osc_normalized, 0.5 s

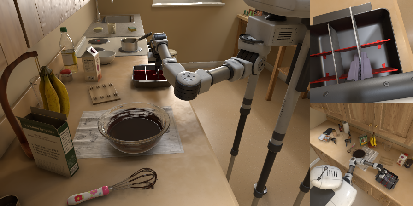R 624 -296 70, -1 -50 -87, -100 3 -1, 2. Base. Camera 757 908 559, -8 -86 -51, -99 10 -1

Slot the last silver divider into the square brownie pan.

[0.008, 0.003, -0.235, 0.000, 0.000, 0.000, 1.00, 0.000, 0.000, 0.000]
